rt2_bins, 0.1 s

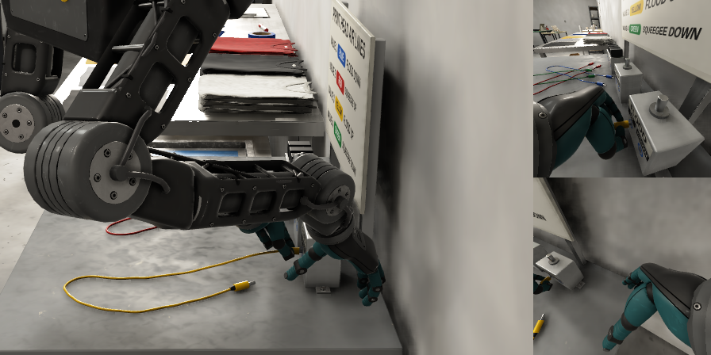R 239 -210 102, -3 53 -85, 90 -36 -26, 96, tips 15 -12 123, 21 106 124, 4 106 125, -13 107 122. L 351 14 33, 46 -28 -85, -51 -86 0, 0, tips 14 -36 106, 18 -57 109, 6 -45 63, -10 -43 55. Base. Camera -558 -1109 666, 57 76 -32, 80 -60 2

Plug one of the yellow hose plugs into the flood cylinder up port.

0 128 128 128 128 128 128 0 128 128 128 128 128 128 128 128 128 128 128 128 131 126 129 128 128 128 255 128 128 128 128 128 128 128 128 128 128 128 128 128 128 128
